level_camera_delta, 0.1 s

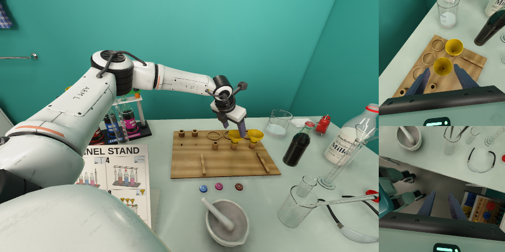R 350 337 1, -4 98 20, 98 0 18, 42. L 196 407 552, 38 86 33, 64 0 -77, 78. Base. Head 44 35. Camera 533, 0 57 82, 100 0 0

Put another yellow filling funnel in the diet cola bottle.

R500500500 L506516505500501500500 E500500
